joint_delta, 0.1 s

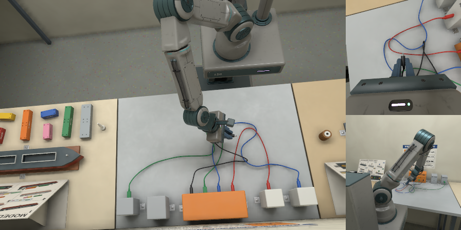R joints 65 38 51 120 6 40 75, 473 -54 83, 9 54 -83, 99 -16 0, 11. Torso joints 531. Base. Camera 770 -170 1155, -34 -9 -94, 3 99 -10

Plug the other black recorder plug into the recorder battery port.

R512503474473525480531490 B500500500
